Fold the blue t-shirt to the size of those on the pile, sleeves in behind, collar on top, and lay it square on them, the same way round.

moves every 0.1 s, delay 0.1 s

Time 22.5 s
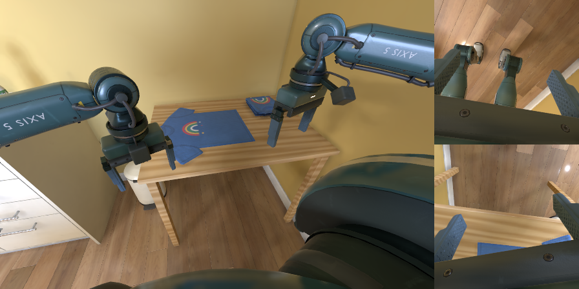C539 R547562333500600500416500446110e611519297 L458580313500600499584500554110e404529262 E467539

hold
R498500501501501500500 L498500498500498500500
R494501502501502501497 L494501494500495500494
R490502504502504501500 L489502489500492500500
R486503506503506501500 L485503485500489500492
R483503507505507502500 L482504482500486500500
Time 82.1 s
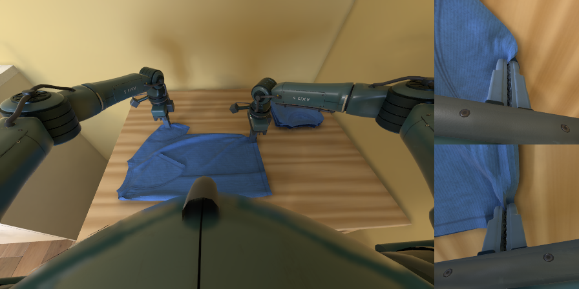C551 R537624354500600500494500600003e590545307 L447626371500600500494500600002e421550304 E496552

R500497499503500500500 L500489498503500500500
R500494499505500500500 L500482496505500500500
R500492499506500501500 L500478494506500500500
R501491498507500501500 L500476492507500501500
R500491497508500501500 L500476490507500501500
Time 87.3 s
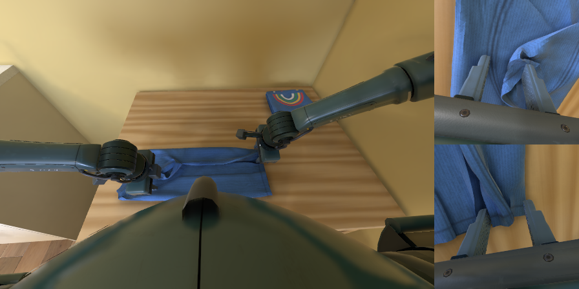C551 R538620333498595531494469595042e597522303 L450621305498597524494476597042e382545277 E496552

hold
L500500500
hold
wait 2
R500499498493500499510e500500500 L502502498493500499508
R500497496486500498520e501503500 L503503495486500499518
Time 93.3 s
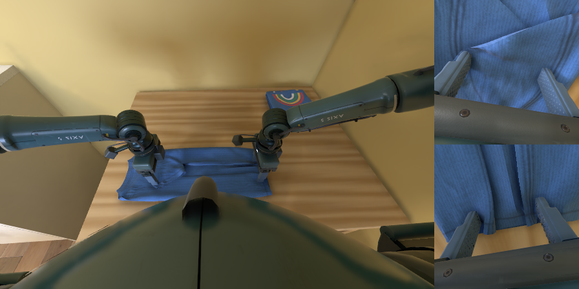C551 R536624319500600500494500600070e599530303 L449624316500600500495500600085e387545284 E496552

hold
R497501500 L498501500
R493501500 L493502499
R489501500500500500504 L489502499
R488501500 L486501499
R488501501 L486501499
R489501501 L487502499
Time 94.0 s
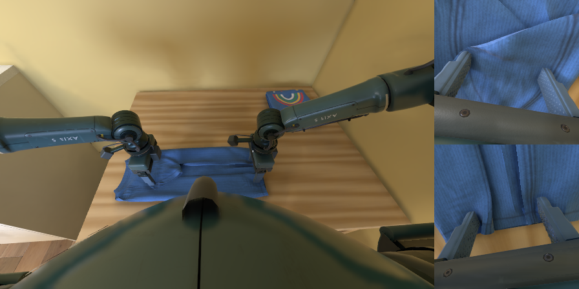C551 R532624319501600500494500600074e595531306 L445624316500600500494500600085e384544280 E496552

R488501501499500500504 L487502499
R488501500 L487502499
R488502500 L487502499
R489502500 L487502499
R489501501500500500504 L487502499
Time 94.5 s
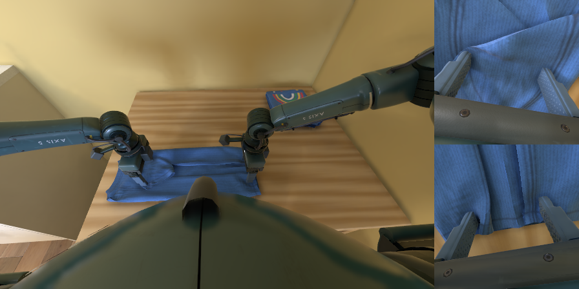C551 R526624319501600500494500600078e589532309 L439624315500600500495500600085e380543276 E496552

R488501501 L486502499
R490501501 L489502499
R495501500 L494502500
hold
hold
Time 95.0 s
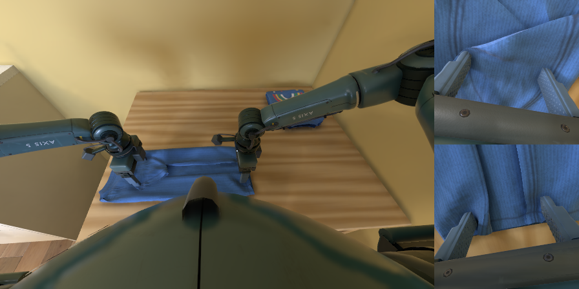C551 R522624320501600500494500600082e586532310 L435625315500600500494500600085e378543273 E496552

hold
L498502500
R496502499 L494501500
R492502499 L490502499
R489501499 L488502499
R489501499 L487502499
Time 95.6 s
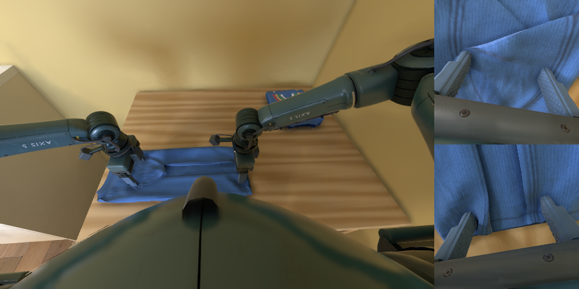C551 R519624320501600501494499600082e584533311 L432625315500600500495500600085e377543271 E496552

R488502499 L487502499
R488502499 L487502499
R488501499 L486502499
R488501499 L487502499
R488502499 L487502499
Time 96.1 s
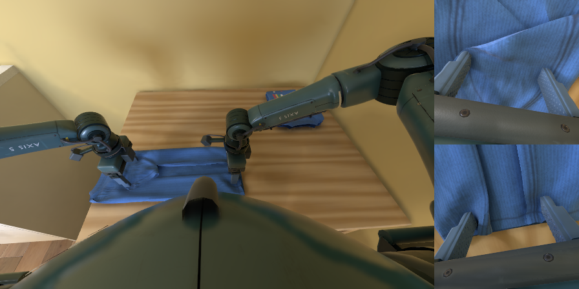C551 R513624319501600501494500600082e579534313 L426624314500600500495500600085e374542267 E496552

R489502499 L487502500
R489501499 L486502500
R489501499 L487502500
R492502499 L491502499
hold
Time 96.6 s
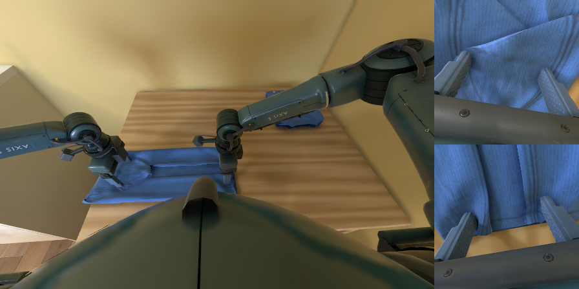C551 R508624319501600501494499600082e574535314 L420624314500600500495500600085e373542264 E496552

hold
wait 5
R500494500 L499495500
R501486500499500501497 L499488500500499500497
R501477500 L501480500500498500500
R502470501501500501494 L503475500500496501496
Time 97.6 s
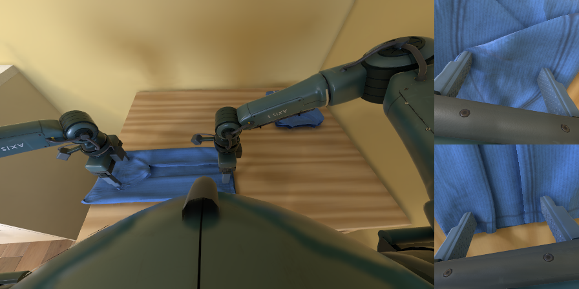C551 R508620319500600500494500600078e576532313 L420621314500600500494500600082e372540262 E496552

R505465501503500500500 L506473500500491501500
R508464502505500500495 L508473500500486500495
R512464502506500500500 L512474500500484500500
R515465502506500500496e520473489 L515476501500484500494
R519467502506500500500 L519479501500484500500
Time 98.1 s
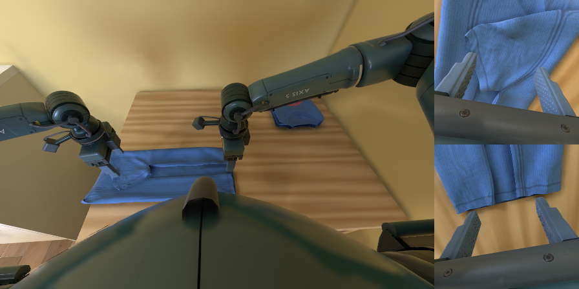C551 R512602319499600507494493600067e583520309 L424608314499600500473500596068e373537264 E496552

R522468503507500500496 L522481501500484499496
R524472502506500500500 L523485501500485500500
R523476502505500500500 L523489502499487500497e509494518
R519483502504500500500 L518493501499490500500e508495515
R515488502503500500500 L514496501500493500500
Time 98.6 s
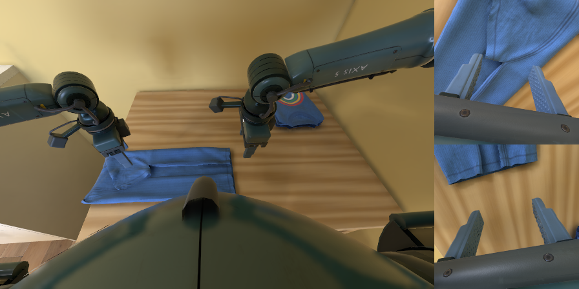C551 R523588320498598518494482598062e596513301 L435600315499600500449500586060e377535271 E496552

R509494501 L508499500500496500500
R503498500500500500497
hold
hold
hold
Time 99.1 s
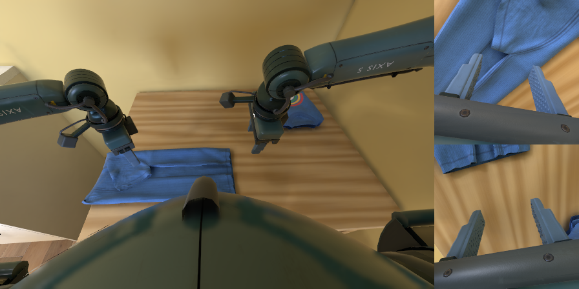C551 R526585320498598520494480598059e599512299 L438600315499600499445500583060e378535273 E496552

hold
R494502497500499503500
R487505494499497506500
R480507491498496509500
R474508488497495512500
R470507486497493514500
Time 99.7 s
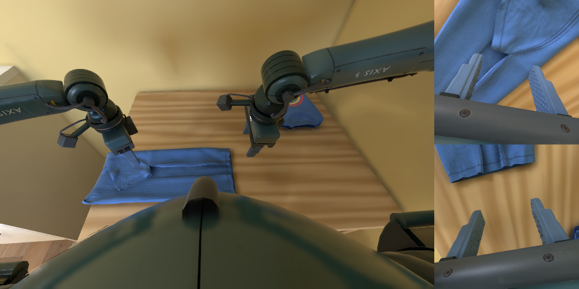C551 R520588318488598518492481598059e598516301 L438600315499600499445500584060e378535273 E496552

R468507485496493516500
R467504484496493517500
R467501484496494518500
R468497483496495518500e502512501
R469495482495496518500e502512501
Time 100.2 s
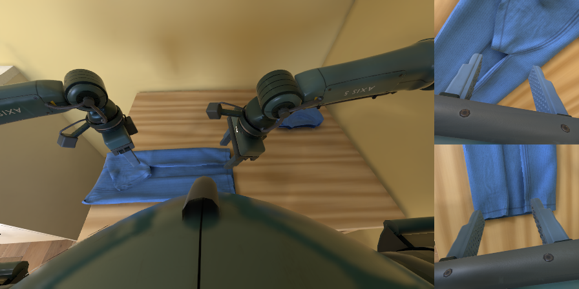C551 R503590310459591508485484598059e599524302 L438600315499600499445500584060e378535273 E496552

R471494482495496517500
R472493483495496517500
R474492483495497518500
R476490485495498518500
R477487486495499518500
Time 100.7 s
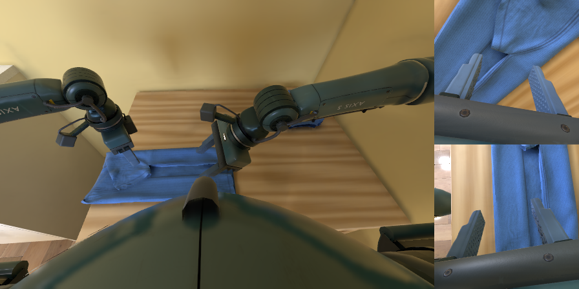C551 R488586301433574498483488598059e599533303 L438599315499600499445500584060e378535273 E496552

R478484486495499518500
R480482487495500518500
R482481490495500518500
R485480492495500518500e503516497
R488479494495501518500e504518495
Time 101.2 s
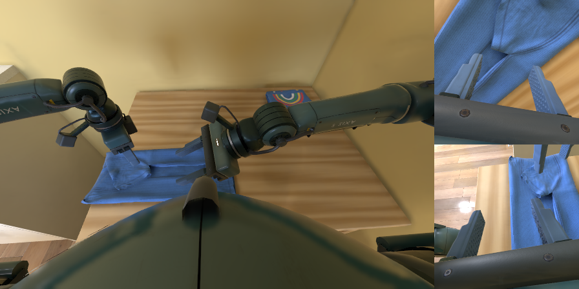C551 R477577294413548491485491599059e600542302 L438599315499600499445500583060e378535273 E496552

R490479496496503518500e504524493
R491478497495503518500e504528492
R493477498495503518500e503531490
R494476500495504518500
R497477502496504517500
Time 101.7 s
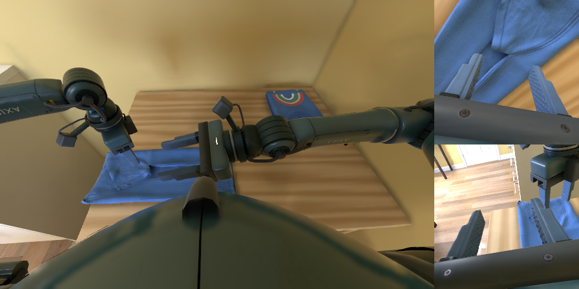C551 R472566293402518493492495600059e602557298 L438599315499600499445500584060e378535273 E496552

R499478504496505517500
R502478506496506517500
R505479508495507517500
R508479510495508517500
R509481511496508517500
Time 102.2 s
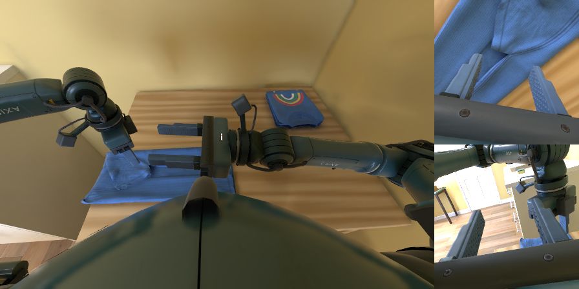C551 R473554295401487503503503600059e601577286 L438599315499600499445500584060e378535273 E496552

R511483512496508517500
R513485514496509516500
R516486515496510515500
R519487516497511514500
R521489516497511514500
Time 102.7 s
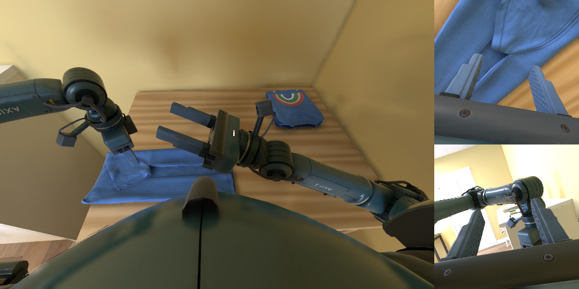C551 R480546302410460520516512598059e598593270 L438599315499600499445500584060e378535273 E496552

R523492516497511515500
R525495516497512514500
R527498515497514513500e490519462
R529500515497515512500e489517460
R531502515497515511500e490513463
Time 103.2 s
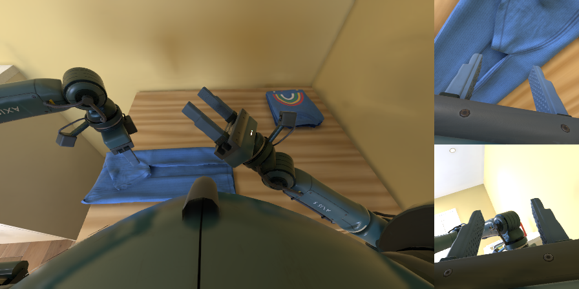C551 R493543310429442540533523592059e593602252 L438599315499600499445500583060e378535273 E496552

R531503514498514511500e491510468
R532504513498515511500
R533506511499516509500
R534508509499517507500
R532509505499516506500
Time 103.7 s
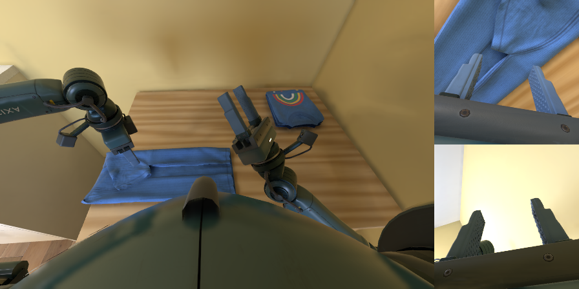C551 R510545316454433558552533579059e589606236 L438599315499600499445500584060e378535273 E496552

R529510503499514506500
R523509501500511504500
R518507501500508503500
R509503501500505502500
hold
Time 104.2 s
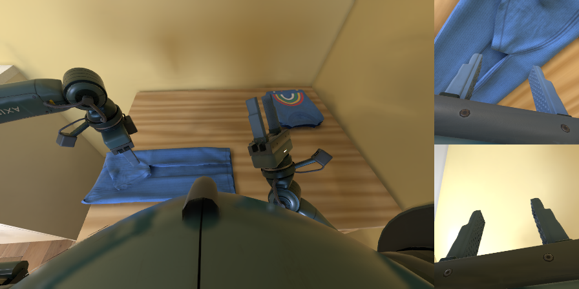C551 R522549318472430566564538567059e588606228 L438599315499600499445500584060e378535273 E496552

R500500500
hold
L501500500
L506500501500497500500
L512500501500494499497
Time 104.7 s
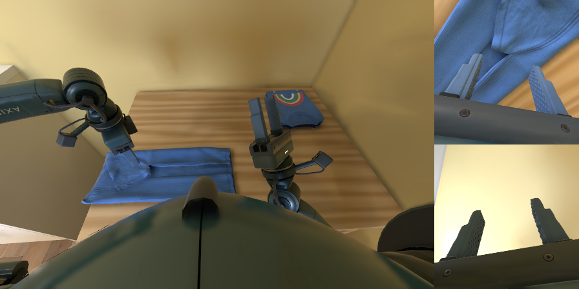C551 R522549318473430566564538566059e588606228 L438599315499600499445500583060e378535274 E496552

L520500501500491499500e511498514
L526501501501489500495e515497520
L530502502501487500500
L534503502500486500500
L535503503500485499500
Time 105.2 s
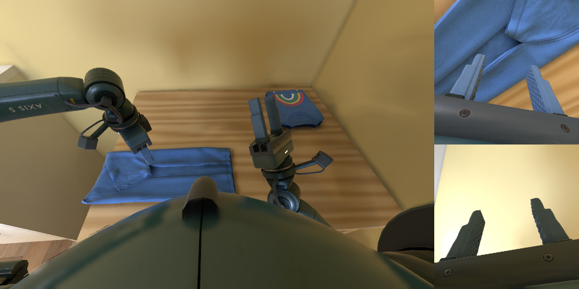C551 R522550318473430566564538566059e588606228 L450600316500600500430500571053e386535284 E496552

L536503503500484499495
L535504502500484499500
L535505502500485500500
L535506502500485500500
L535506502500485500495
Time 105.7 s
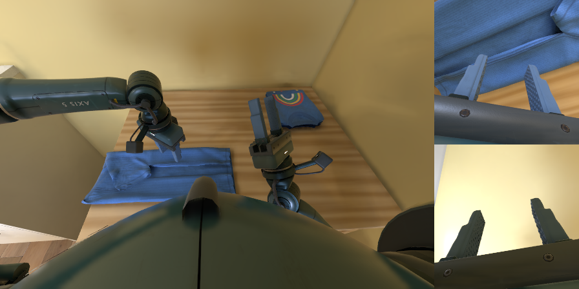C551 R522550318473430566564538566059e588606228 L469602317500600500413500549048e400537295 E496552

L536507502501485499500e531502518
L536508502501484499497e531504516
L535511502500484500500e531508514
Re499499499 L535514502500485500500e533511513
L536518503500485500500e534512511
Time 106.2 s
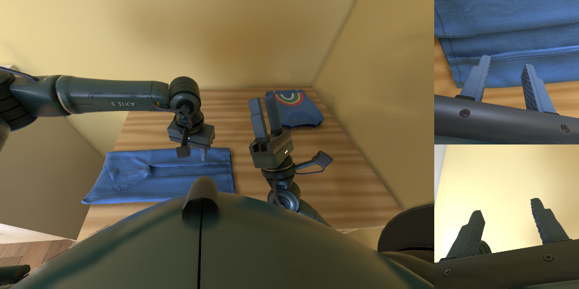C551 R522550318473430566564538566059e587606227 L487607318500600500403500523040e417541304 E496552

L535519503500485499496
L533519502500486499500
L529519501500487499500
L523515501500490500500
L516510501501493500500
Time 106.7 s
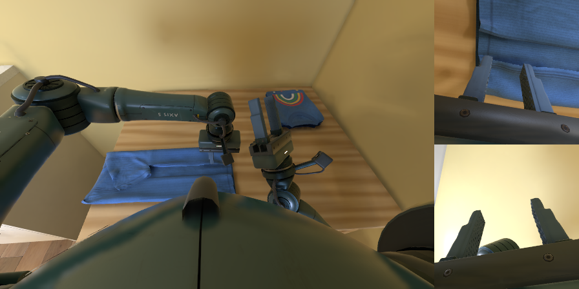C551 R522550318473430566564538566059e587606227 L504616319500600500400500498036e433548306 E496552

L508505501
L503502501
hold
L500500500
hold
L499502498
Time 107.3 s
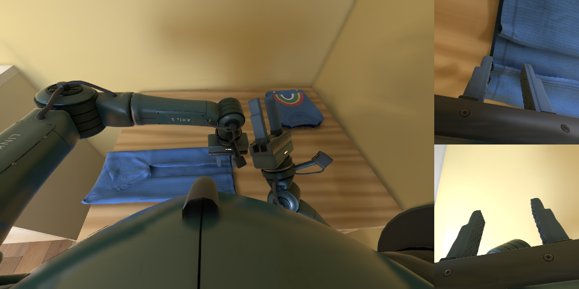C551 R522550318473430566564538566059e587606227 L507618320500600501400500494036e435549307 E496552

L498503497499500500500
L497505496499500500503
L498505497
L498505497
L498505498
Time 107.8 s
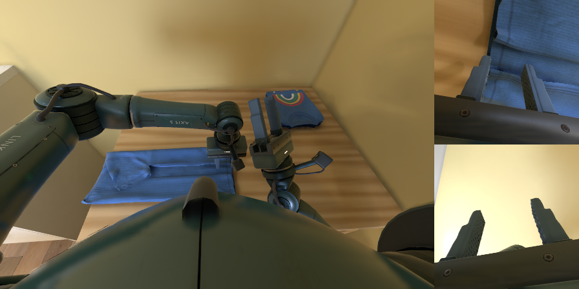C551 R522550318473430566564538566059e587606227 L506620318500600500400500494039e434550306 E496552

L498506498
L499506499
L500506499
L500506500
L500506500
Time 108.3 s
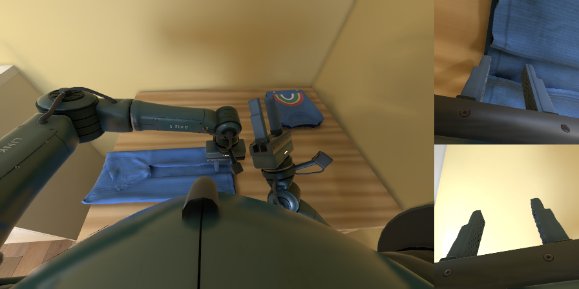C551 R522550318473430566564538566059e587606227 L506624317500600500400500494039e434551306 E496552

L500506500
L500504500
hold
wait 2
L500501500
L500502500
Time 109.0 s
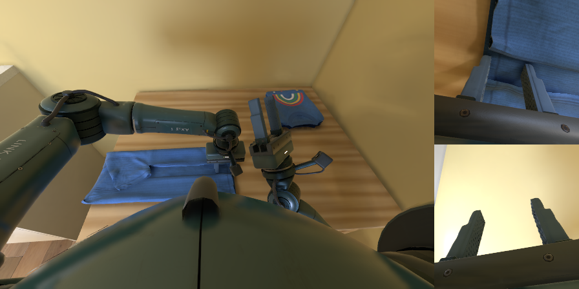C551 R522550318473430566564538566059e587606227 L506625317500600500400500494039e434552306 E496552

L500503500
L500504500
L500504500
hold
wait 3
L500503500500500500495
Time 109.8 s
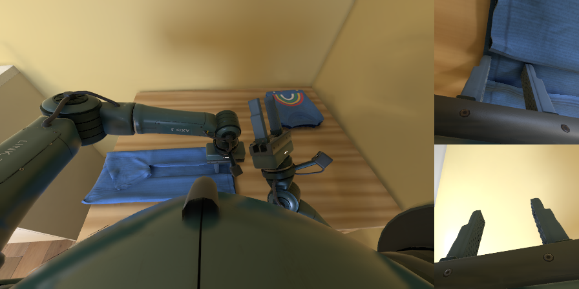C551 R522550318473430566564538566059e587606227 L506626318500600500400500494039e434553306 E496552

L498503500
L497503500500500500493
L496503500
L496503500499500500495
L496503499
